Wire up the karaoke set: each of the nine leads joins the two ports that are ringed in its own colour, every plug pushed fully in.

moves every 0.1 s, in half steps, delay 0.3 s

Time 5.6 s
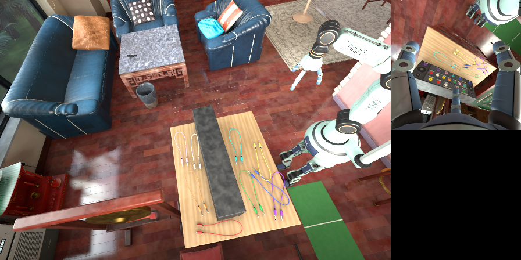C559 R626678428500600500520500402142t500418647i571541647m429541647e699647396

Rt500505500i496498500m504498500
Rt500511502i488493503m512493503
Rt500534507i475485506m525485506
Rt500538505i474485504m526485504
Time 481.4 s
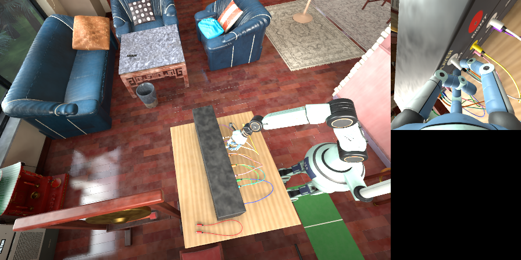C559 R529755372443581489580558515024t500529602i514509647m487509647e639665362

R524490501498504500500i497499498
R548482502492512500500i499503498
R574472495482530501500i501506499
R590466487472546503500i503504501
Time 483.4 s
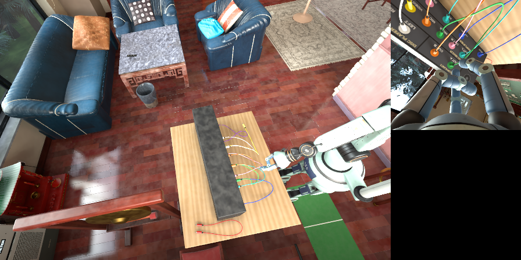C559 R575749329430571494523514404024t500529602i513508647m487507647e681647350

R485546398464548491500
R477548401468550493500
R473552403468554495500
R469552411470556497500
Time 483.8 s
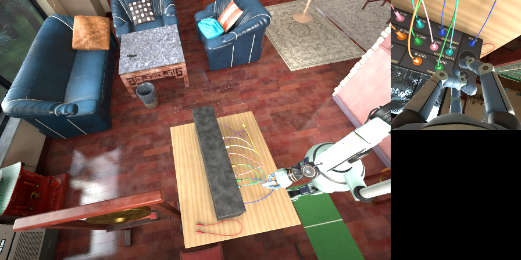C559 R573758307433574497488485402024t500529602i513508647m486507647e667651341

R463552415470558499500
R459554421470558501500
R458554427470560503500
R456554429470562505500
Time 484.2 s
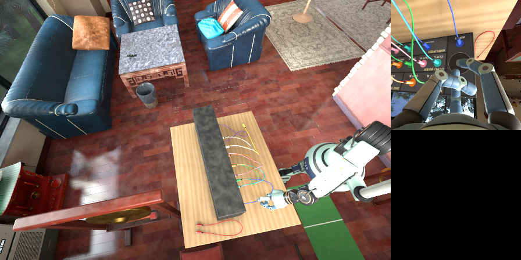C559 R566770287436577508448465422024t500529602i513508647m486507647e652662323

R452554434470562505500
R450556442470562507500
R448556446468562509500
R446554452468560511500
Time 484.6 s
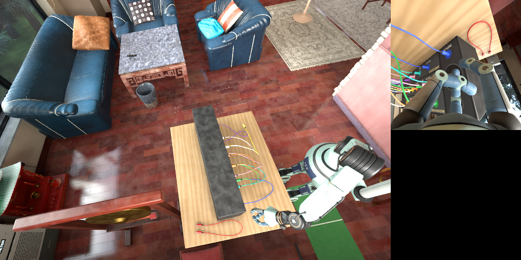C559 R556782272441579519421450463024t500529602i513508647m486507647e640678307

R443556458468560511500
R445552468472550511500
R449546480478536509500
R460536489486522508500
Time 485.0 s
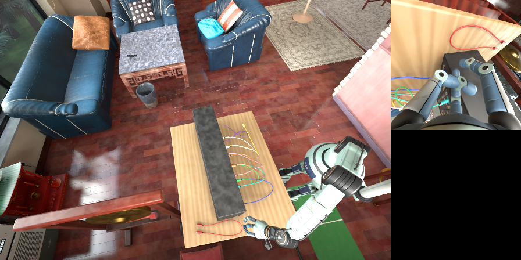C559 R544794261448581528420442515024t500529602i513508647m486507647e630700296

R470526497492510506500
R480516499496504504500
R490508498
R496502498
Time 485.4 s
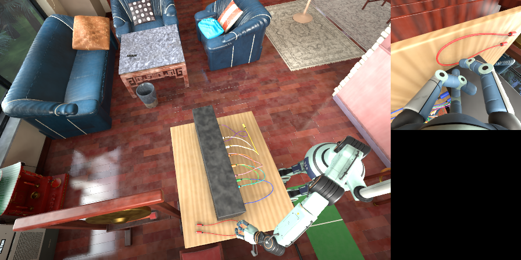C559 R536803258449581529428442537024t500529602i513508647m486507647e625716293

hold
hold
hold
R502518500498500500500
R504534500
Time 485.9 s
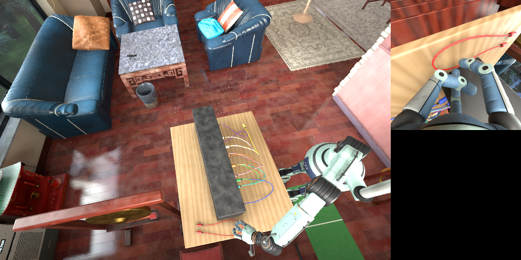C559 R534804258448581529429441538024t500529602i513508647m486507647e624718293

R502532500
R500522500
R502514500
R508512502i501499500
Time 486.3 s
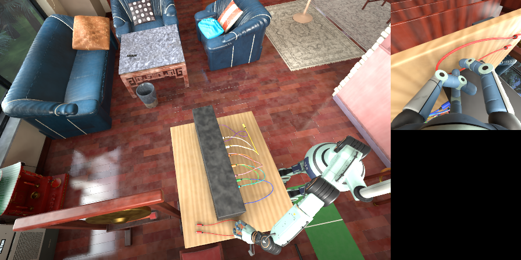C559 R534809258449581528429441539024t500529602i513508647m486507647e624720293

R516512505i501497499m500498500
R528510507i501493499m499495500
R544510511i498488497m497491500
R559510514500500498500i496484496m495488500
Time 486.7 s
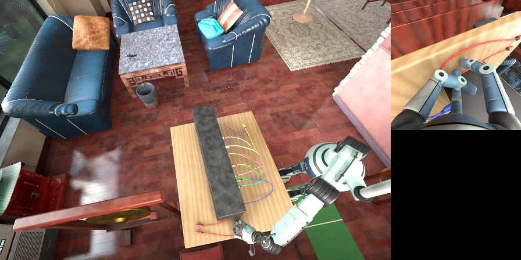C559 R536810258448581528429441539027t500529602i515512648m488511646e624719293

R569510516500498498500i493481495m493486500
R573510518500496496500
R577512519500490492500
R577514521500484490500
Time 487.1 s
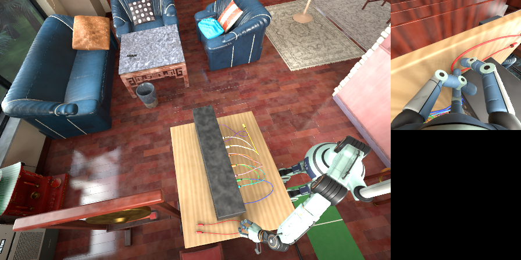C559 R547810260446580527430440538023t500529602i515507647m488507646e629708293

R579514523498480490500
R579514523498474488500
R579514525500470486500
R577512525499466484500
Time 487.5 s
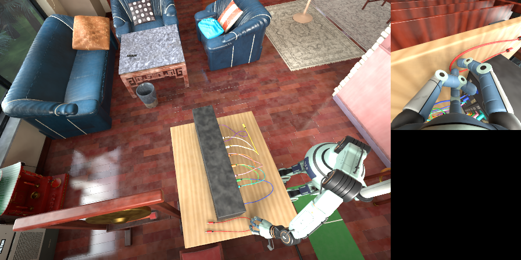C559 R563809264446582519424443531020t500529602i511504646m487505646e634695296

R577512525499464484500
R577512525499464484500
R577512525501462484500
R577512525501462484500
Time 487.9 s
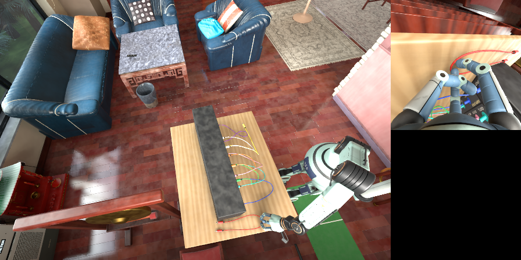C559 R579809268450586505414450510019t500529602i509501645m486505647e640683301

R575512525501466484500i507511503m501504500
R575510523502468486500i512520505m502506500
R575510521504472488500i511523505m502507500
R575506519504476488500i514518503m500501499
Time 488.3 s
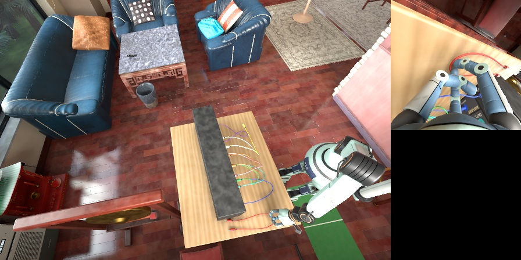C559 R595809272458591493411458485019t500529602i508501644m486507647e644675307

R575504519502482490500i511506502m497494499
R571504518502486494500i500491500m494486499
R548502512i495485499m492482500
R526502507i494486498m491482501
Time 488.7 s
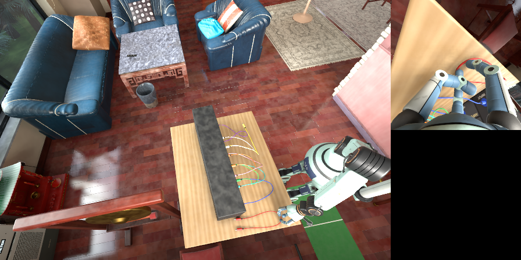C559 R611810276466593488412464469036t500529602i520524649m490514645e648671309

R504500502m490484502
R488494500m491489503
R476478497m493497504
R468462495i499499500m496511504
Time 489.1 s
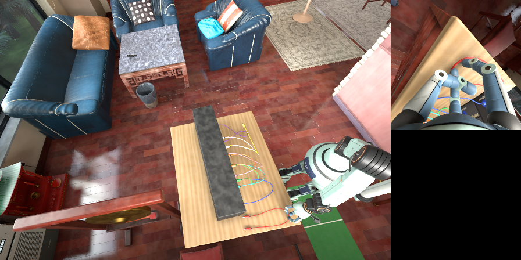C559 R617809277467594487413465466025t500529602i515510647m486501646e651669309

R464456493m505514500
R466462493m506509498
R476474493m505503497
R486484496500498500500
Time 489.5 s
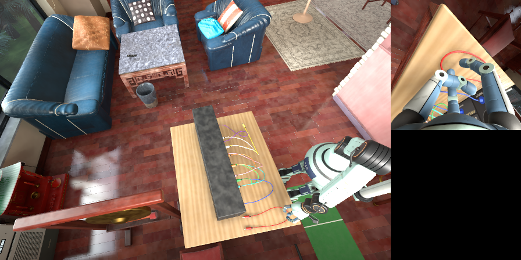C559 R611802276468594487413466466027t500529602i514508647m481504650e652665314

hold
R498498500
hold
hold
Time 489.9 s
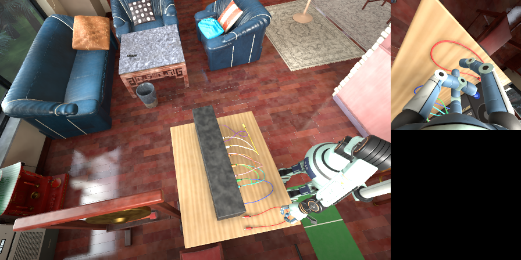C559 R607798275468594487413466465024t500529602i514508647m486507647e652664317

R494482498500490506500
R484466497504478510500
R474468495513458516500
R466478491523440519500
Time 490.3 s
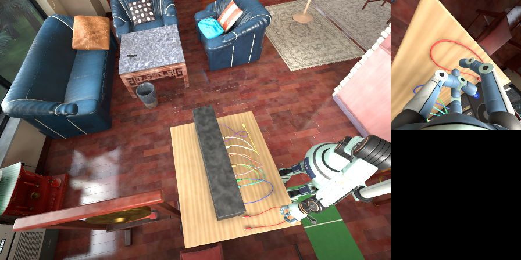C559 R606797275467593486415464462024t500529602i514508647m486507647e653663318

R460484489527432521500
R460490487529430521500
R460494487533430519500
R460496487533432519500
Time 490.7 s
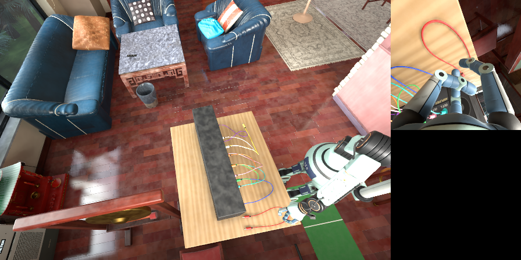C559 R599791274461591485442463427024t500529602i514508647m486507647e654662319

R460498487533432519500
R460500487535432521500
R459502485537434521500
R459504485537434519500
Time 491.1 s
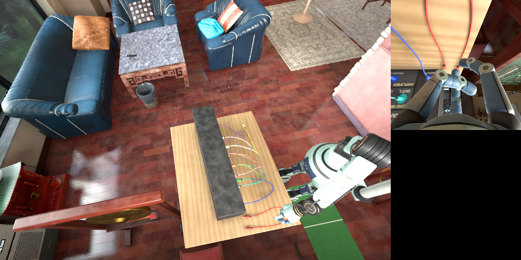C559 R590790271456588485493480402024t500529602i514508647m486507647e651664318

R459504485539434519500
R461506483539434519500
R461506483539436519500
R461508483541436519500
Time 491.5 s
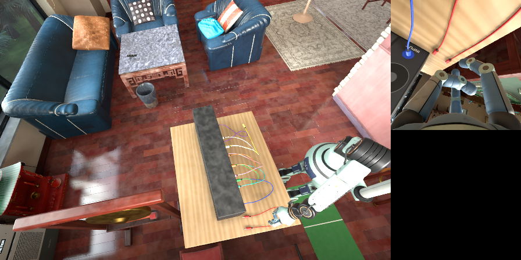C559 R581791268450586486543510410024t500529602i514508647m486507647e647668315

R463510483541436519500
R465512483541438517500
R465514483543438517500
R467516483543438517500
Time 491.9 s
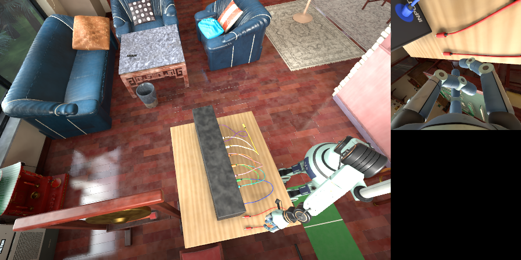C559 R572792264445583487575541448024t500529602i514508647m486507647e643673311

R471518485537448515500
R474520487528462511500
R480520491518476507500
R486520494510488504500
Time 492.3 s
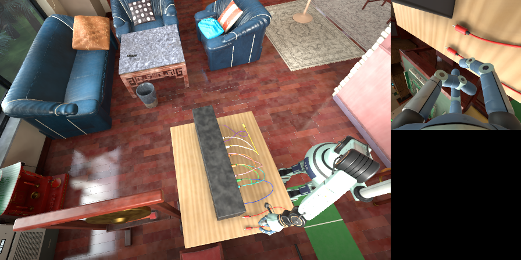C559 R565796261442580487581559499024t500529602i514508647m486507647e639679308

R494516496
R498508498
R500504500500500500500
hold
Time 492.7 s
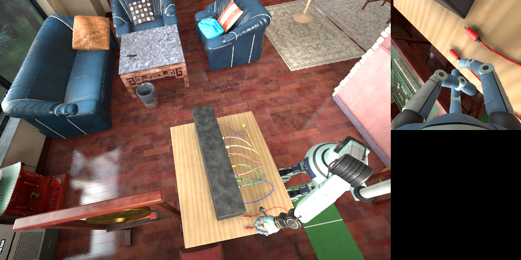C559 R562800259441580488578560515024t500529602i514508647m486507647e636683305

R500500500
hold
R498500500
R488504496500504500500
R478510495502508500500
R480518497502506500500
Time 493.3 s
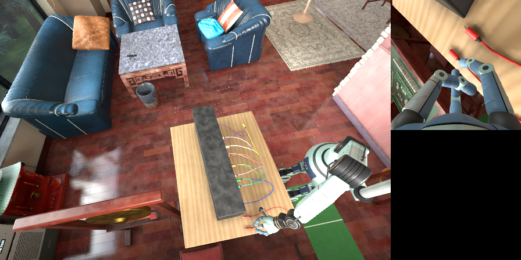C559 R561800259441580488578560515024t500529602i514508647m486507647e636683305

R488524498
R496522500
R500518500
R500512500
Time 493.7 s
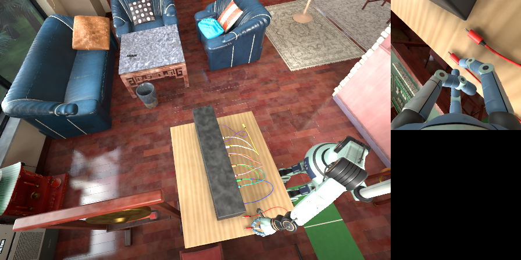C559 R558804259440580491579560512024t500529602i514508647m486507647e634688303

R500508500
hold
hold
hold
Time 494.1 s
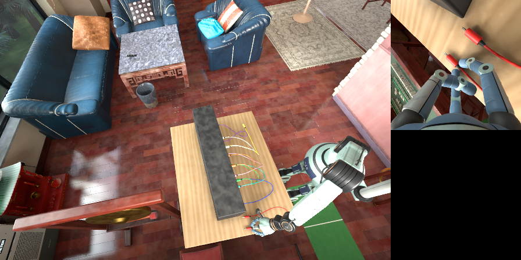C559 R557807259440580491579560512024t500529602i514508647m486507647e633690302

Ri493495499m508496499
Ri490494497m510495497
Ri490494496m510495496
Ri493496496m508496496
Ri490496494m511495494
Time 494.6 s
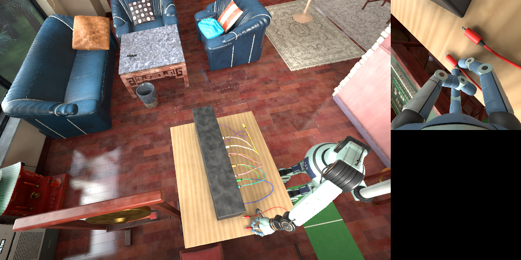C559 R558807259440580491579560512016t500529602i509505646m491505646e633690302

Rt500500499i487496492m513496493
Ri485497492m515497492
Rt500499499i484499491m516499491
Ri482501491m517500491
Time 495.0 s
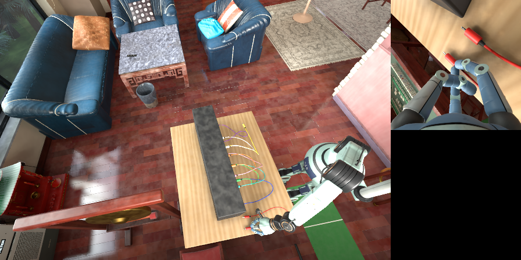C559 R558807259440580491579560512013t500529602i508501645m493501645e633690302

Rt500500501i482502491m518502491
hold
hold
R500488500
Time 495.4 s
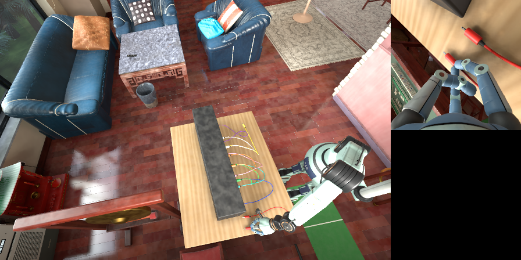C559 R558807259440580491579560512012t500528601i507503645m493503645e633690302

R500476500
R500468500
R500466500
R500472498
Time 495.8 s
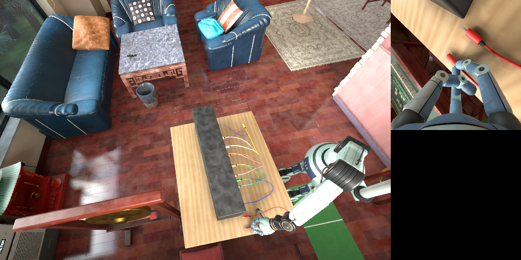C559 R557804259440580491579560512014t500528602i507504646m493505646e633688303

R500484500
R500492500
hold
hold
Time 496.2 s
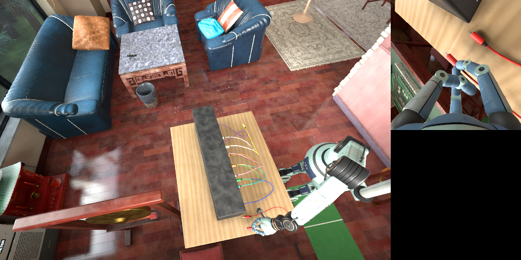C559 R558799259440580491579560512014t500529602i507504646m493505646e635685305

hold
R500494502
R500488502
R500482502500500502500
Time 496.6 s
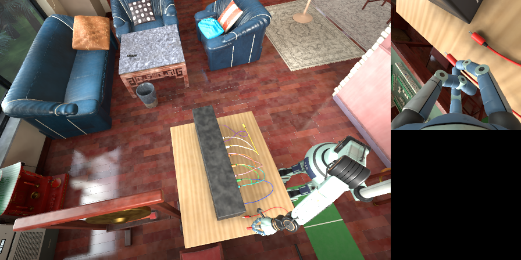C559 R558798259440580491579560512014t500528602i507504646m493505646e635684305

R502478504500500504500
R502470506500498504500
R500462506498498504500
R502456508498498506500
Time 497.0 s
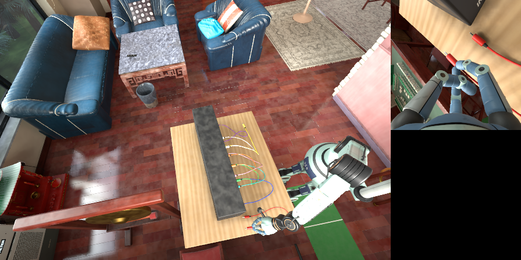C559 R558795259439579491578561512014t500529602i507504646m493505646e637682306

R502450508500498506500
R502444510500498508500
R502440510498498508500
R502432512498498510500
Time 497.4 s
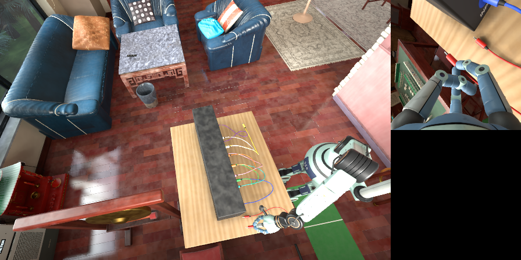C559 R558785261436576489575565513014t500529602i507504646m493505646e641676310

R502426514496498512500
R504418514496498512500
R502412514496498514500
R502412514496498514500
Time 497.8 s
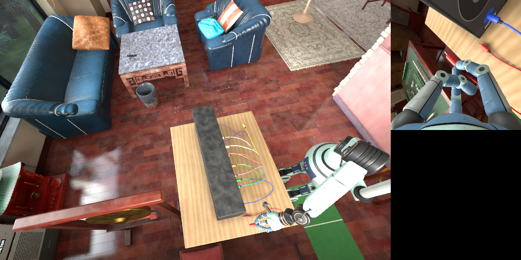C559 R559770263431571487570571513014t500528602i507504646m493505646e647667316

R502410514497498516500
R500410514497498516500
R500410512495498516500
R500408512495498518500
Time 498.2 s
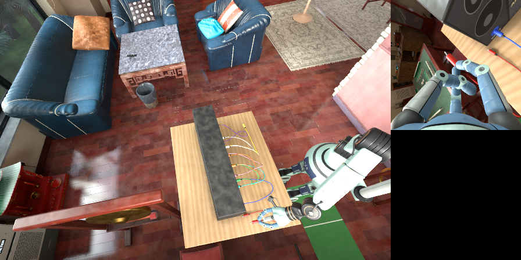C559 R559750267423562484561578512014t500529602i507504646m493505646e656659324

R500408512495498518500
R500410512495500518500
R500412512495500518500
R500412510495498518500
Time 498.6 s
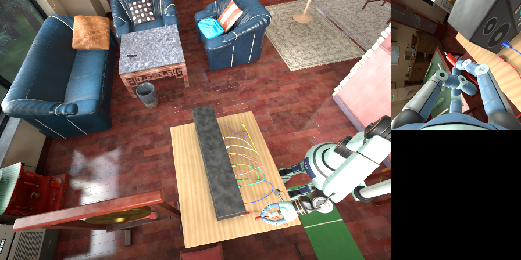C559 R559730269416551480550586510014t500528602i507504646m493505646e665653333

R500412508495498518500
R498414508495500518500
R498416508495500518500
R500420508495500518500
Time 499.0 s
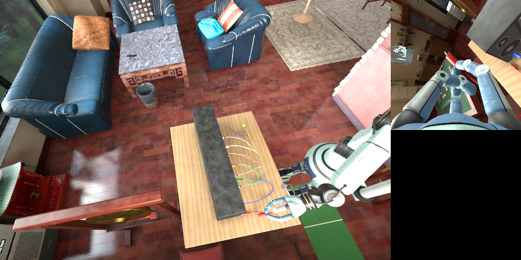C559 R559710272410538478538592507014t500529602i507504646m493505646e672650339

R500420506495500518500
R500420504495500518500
R500424506495500518500
R504428508495500516500
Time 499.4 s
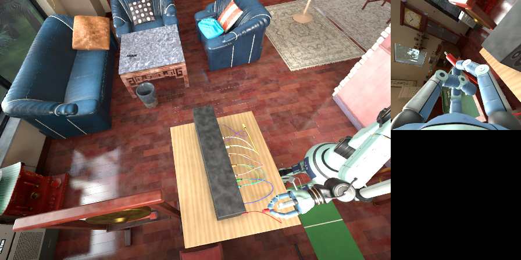C559 R559692273406525477525597503014t500529602i507505646m493505646e677648344

R508436512496500514500
R513442516496500514500
R517448519496500512500
R523454525498500512500
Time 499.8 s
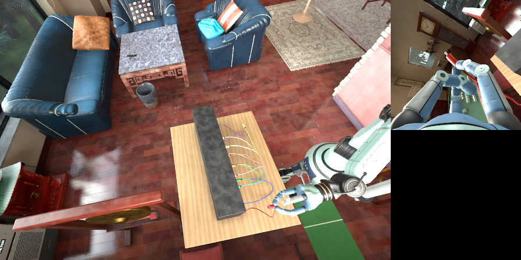C559 R560675275404513476513599500014t500528602i507505646m494505646e681647348

R527460529500500512500
R531464533498500510500
R533468537498500508500
R539474543500502508500
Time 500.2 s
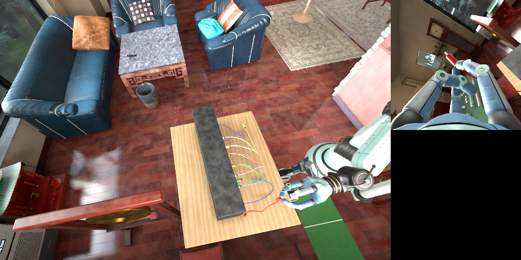C559 R565665281403503476504600498014t500529602i507505646m494505646e688647354

R546478546500502508500
R550484552500502508500
R552490556500502508500
R554494556500502506500
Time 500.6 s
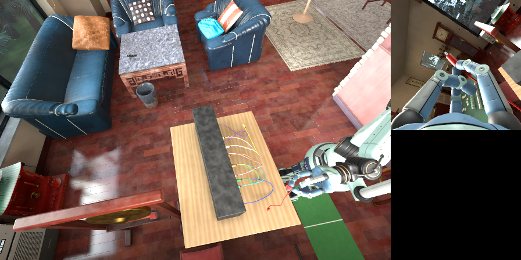C559 R574659290403497476498600498014t500528602i507505646m493505646e697647362

R552498556500502506500
R550500552500502506500
R546500548500502504500
R541500543500502504500
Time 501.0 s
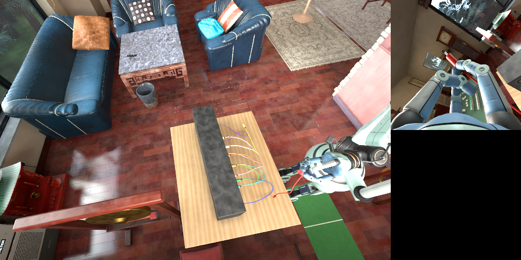C559 R586657302403492477492600498014t500529602i507505646m493505646e710650373

R537502539500502504500
R531500533498502504500
R527500529498502504500
R523500523500502504500
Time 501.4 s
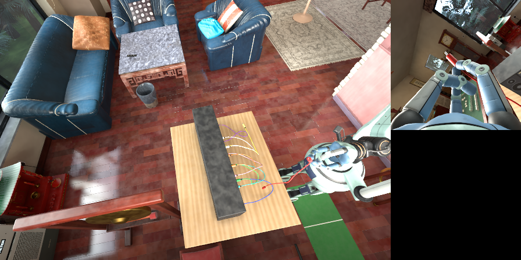C559 R595658312403488479488599498014t500529602i507505646m494505646e721655381

R519500519500502504500
R513500516
R508500512
hold
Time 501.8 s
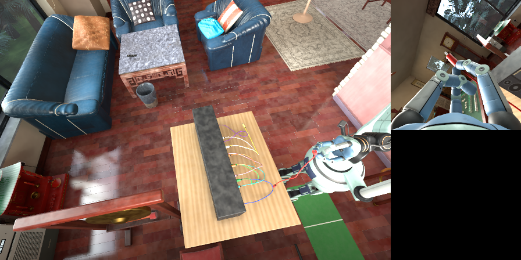C559 R601658317403485480485599498014t500528602i507505646m494505646e727659385

R502500500
hold
hold
hold
